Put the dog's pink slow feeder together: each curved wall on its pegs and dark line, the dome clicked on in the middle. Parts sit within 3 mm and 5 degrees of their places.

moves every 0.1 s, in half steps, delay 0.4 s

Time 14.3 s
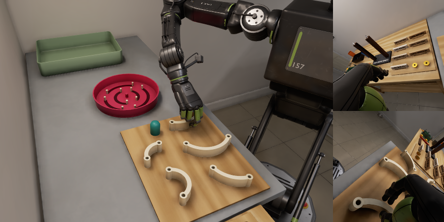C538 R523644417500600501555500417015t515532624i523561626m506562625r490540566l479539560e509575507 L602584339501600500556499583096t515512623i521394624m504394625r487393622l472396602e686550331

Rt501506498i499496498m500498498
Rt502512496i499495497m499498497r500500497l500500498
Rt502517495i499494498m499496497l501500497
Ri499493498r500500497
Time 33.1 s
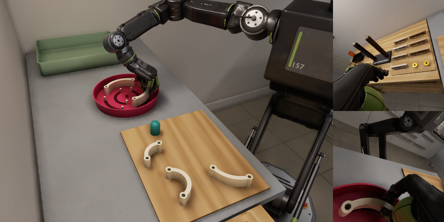C538 R484643459505600501599495486006t515535624i524556626m506557625r490543556l478542551e508577505 L602584339501600500556500583096t515512623i521394624m504394625r487393622l472396602e686550331

Rt504519493i497485493
R502500501501498498500
hold
R502500501500500500500
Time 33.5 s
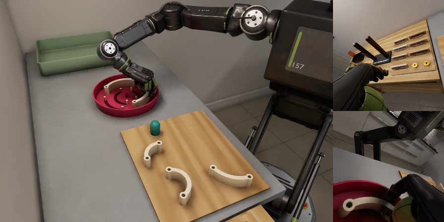C538 R484646459521598499597479486006t515536624i524557626m507558625r490543556l478542551e506585500 L602584339501600500556499583096t515512623i521394624m504394625r487393622l472396602e686550331

Rt502509497i498492497m499495498
R502498501t499500500i499500500m500499500
R500496500t500498500i500502500m500502500
Rt500496500i500503500m500504500
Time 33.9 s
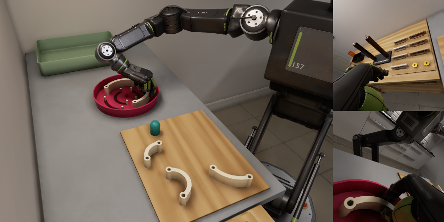C538 R484646459523597499596477487006t516536624i525557626m506558626r490543556l478542551e506586500 L602584339501600500556499583096t515512623i521394624m504394625r487393622l472396602e686550331

R502498501
Rt500498500
Rt500501500i500503500m500500499r500499501l500499501
Rt500501500i499502499r500497503
Rt500500501i499501499r500498506l501498505
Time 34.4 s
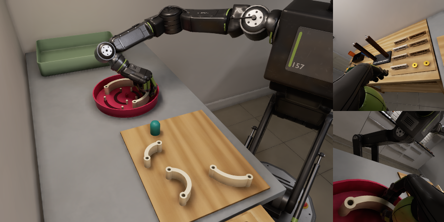C538 R483646459523597499596477487014t515532624i525561626m506562626r490543556l478542551e506586500 L602584339501600500556499583096t515512623i521394624m504394625r487393622l472396602e686550331

R503496499t500499500r500499504l501499504
Ri499499500r500500503
Rr500500502l500500502
Rr500500502
Rr500500502l500500502
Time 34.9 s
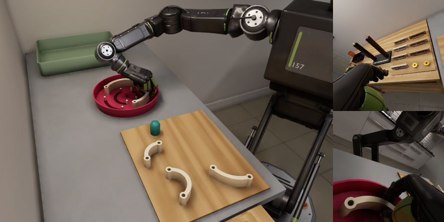C538 R483646459523597499596477487014t515533625i524562625m506562625r490540560l478540554e506586500 L602584339501600500556499583096t515512623i521394624m504394625r487393622l472396602e686550331

R502494501r500500502
R502480501r500500502l501500502
R504464501t500495500i500505500m500505500r500500502
R505460498
R505464493499498502500l500500501
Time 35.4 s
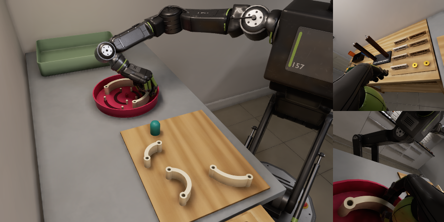C538 R483645459523597499596477487014t515532624i523561625m506562625r490540564l478540558e506586500 L602584339501600500556499583096t515512623i521394624m504394625r487393622l472396602e686550331

R505468491499496502500
R505470491e496486499
R506472489500496500500e494480498
R506470489e496480499
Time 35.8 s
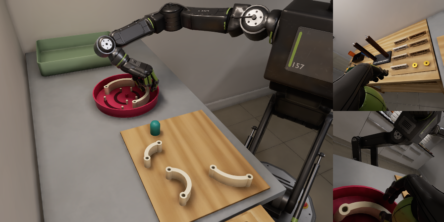C538 R484638458522597499597478487023t515528624i523566625m506566625r490540566l479539559e506583501 L602584339501600500556499583096t515512623i521394624m504394625r487393622l472396602e686550331

R515472465501494503500e493490491
R528474429501490504500
R536482400500486506500
R538490395500486506500
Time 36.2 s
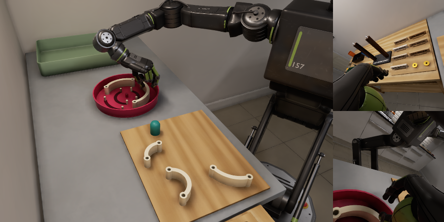C538 R484632456522598500597478490024t515527624i523566625m506567625r490540566l479539560e506580501 L602584339501600500556499583096t515512623i521394624m504394625r487393622l472396602e686550331

R536496394498484506500
R535498398498484506500
R537498396497484508500e482510419
R539496397497484508500e486506414
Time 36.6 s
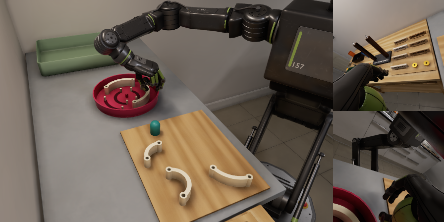C538 R491629438518598502598482499024t515527624i523566625m506567625r490540566l479539560e502582491 L602584339501600500556499583096t515512623i521394624m504394625r487393622l472396602e686550331

R537494396498484506500
R537498396498484506500
R537498396497484508500
R537498396497484508500e509490397
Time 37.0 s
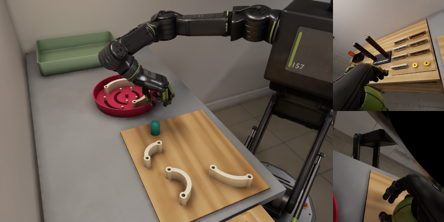C538 R498629415513599503599487511024t515527624i523566625m506567625r490540566l479539560e498585474 L602584339501600500556499583096t515512623i521394624m504394625r487393622l472396602e686550331

R536496398497486508500e516482397
R536496398495486507500e523480394
R538498399496484505500e534478393
R536496400496484505500e545480387
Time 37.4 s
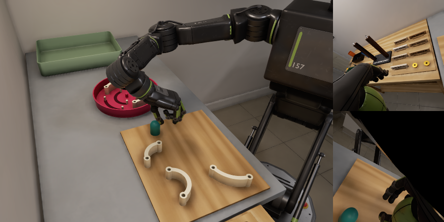C538 R505629393508600503597491523024t515527624i523566625m506567625r490540566l479539560e499586452 L602584339501600500556499583096t515512623i521394624m504394625r487393622l472396602e686550331

R534500404498486506500e558488391
R532508410498488506500e569490395
R522520438496492505500e555500424
R511526470497496503500
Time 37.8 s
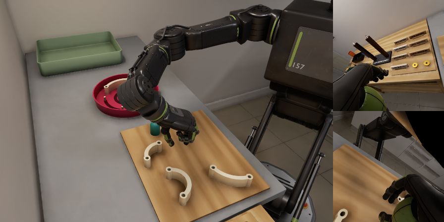C538 R513629371504600502594496534024t515527624i523566625m506567625r490540566l479539560e506582429 L602584339501600500556499583096t515512623i521394624m504394625r487393622l472396602e686550331

R502522494497498501500
hold
R499500504
hold
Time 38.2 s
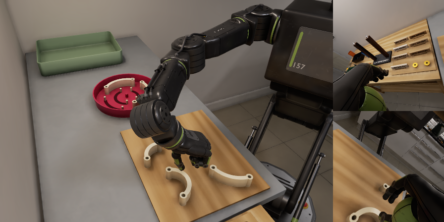C538 R518633356501600501592499540024t515527624i523566625m506567625r490540566l479539560e517581413 L603584339501600500556500583096t515512623i521394624m504394625r487393622l472396602e686549331

hold
R503512503
R502532505
R500542506502498501500
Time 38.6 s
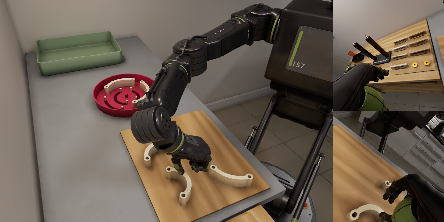C538 R517634356501600500591499541024t515527624i523566625m506567625r490540566l479539560e518582412 L603584339501600500556499583096t515512623i521394624m504394625r487393622l472396602e686549331

R501540504t500502500i500498500m500498500
R501530503499500502500t500504500i500495500m500496500
R501518503t500504500m500496500
R501508503t500504500i500495500m500496500
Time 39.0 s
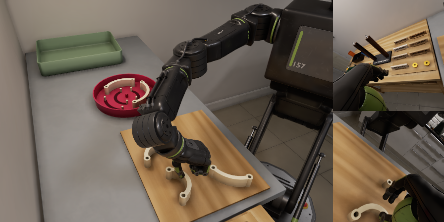C538 R518640357501600501591499541024t515527624i523566625m506567625r490540566l479539560e518585412 L603584339501600500556499583096t515512623i521394624m504394625r487393622l472396602e687549331

Rt500503500i500495500m500496500
Rt500503500i500495500m500496500
Rt500503500i500495500m500496500
Rt500499500i500498500m500495500
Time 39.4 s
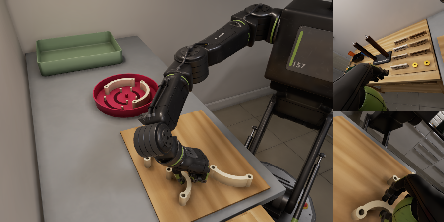C538 R518645357500600501591500541015t515531624i523561625m506562625r490540566l479539560e519587412 L603584339501600500556499583096t515512623i521394624m504394625r487393622l472396602e686549331

Ri500500499m500495500
Rt500502500i500498499m499500500
Rt500508498i500496499m500500499r500500499l500500499
Rt501513496i499494498m500498498r500500497l500500497
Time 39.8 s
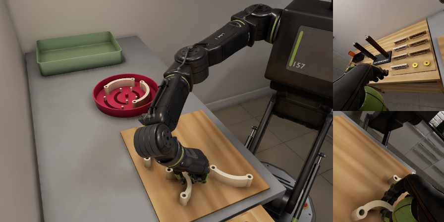C538 R518645357500600501591500541009t515533624i524557626m506558625r490540566l479539560e519587412 L603584339501600500556499583096t515512623i521394624m504394625r487393622l472396602e686549331

Rt501514496i498493498m500495498l501500497
R501498504m500494497r500500497
Ri498492497r500500497l501501498
R501498504l501500498
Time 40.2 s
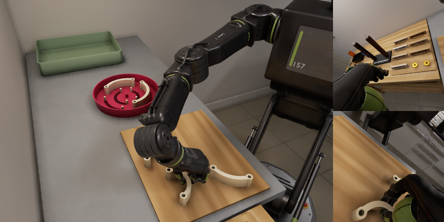C538 R518645357500600501591500541008t515534624i524556625m506557625r490540565l478539558e519587412 L603584339501600500556499583096t515512623i521394624m504394625r487393622l472396602e686549331

Rt502512496m499495498r500500497l500500498
Ri499493498l500500498
Rr500501497l500500498
R501492503t503516495i498491497m500493497l500501498
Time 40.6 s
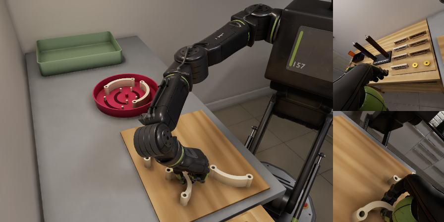C538 R518645357500600501591500541007t515534624i523555625m507557625r490540561l479540555e519587412 L603584339501600500556499583096t515512623i521394624m504394625r487393622l472396602e686549331

R501476504t503519493i498490496m500492496r500501498l500501498
R499458504500502500500i498489496r500501498
R497440508500508500500t503520493m499491496l500501499
R494434517500516500500r500501499e470470530
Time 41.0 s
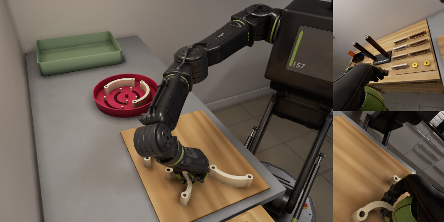C538 R518645357500600501591500541007t515534624i524555626m506557625r490541558l479540553e519587412 L603584339501600500556499583096t515512623i521394624m504394625r487393622l472396602e686549331

R482444532498526499500
R476462544499534497500
R470478549501538498500i497488495r499502499
R470492549500540500500
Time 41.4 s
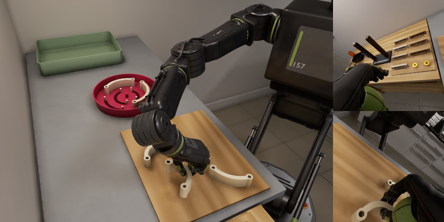C538 R517634358500600501593500536006t515535624i524555626m507556625r490541556l478542551e514582416 L603584339501600500556499583096t515512623i521394624m504394625r487393622l472396602e687550331

R470498549500540500500
R472498547500538500500
R472498547498538499500
R473498546498538499500e481500576
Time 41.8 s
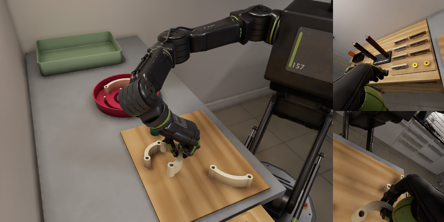C538 R510629368500600501600500509006t515534624i524555626m507556625r490543556l478542551e504582433 L602584339501600500556499583096t515512623i521394624m504394625r487393622l472396602e686550331

R472498547500538500500e486496576
R473498546500538500500e490496571
R474500544500538500500e494500570
R474498544500538500500e498496571
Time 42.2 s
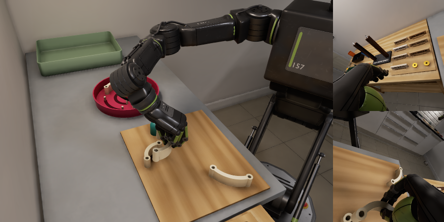C538 R504629378500600500598500480006t515534624i524555626m507556625r490543556l478542551e499583450 L602584339501600500556499583096t515512623i521394624m504394625r487393622l472396602e686550331

R474498542500538500500
R474496542500538500500
R476498542500538500500
R476498542498538499500
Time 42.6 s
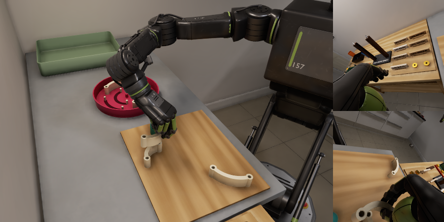C538 R497629388500600500587500450006t515534624i524555626m507556625r490543556l478542551e498582465 L602584339501600500556499583096t515512623i521394624m504394625r487393622l472396602e686550331

R476498542498538499500
R475496540500538500500
R475498540500538500500
R477498541500538500500
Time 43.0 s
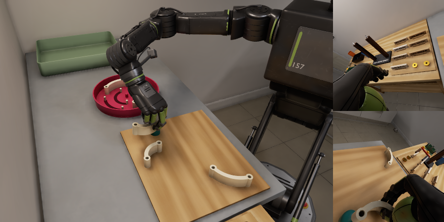C538 R492629396500600500572500430006t515534624i524555626m507556625r490543556l478542551e499581480 L602584339501600500556499583096t515512623i521394624m504394625r487393622l472396602e686550331

R477498541500538500500
R477498541500538500500
R477498541500538500500
R477496541502538501500
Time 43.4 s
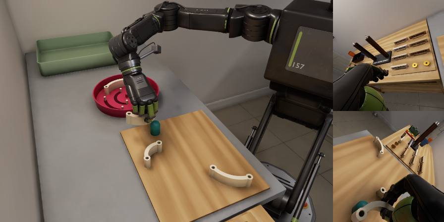C538 R486629405501600500549500413006t515534624i524555626m507556625r490543556l478542551e502579492 L602584339501600500556499583096t515512623i521394624m504394625r487393622l472396602e686550331

R477496541502538501500
R477498541499538502500
R477498541499538502500
R474496542500538500500
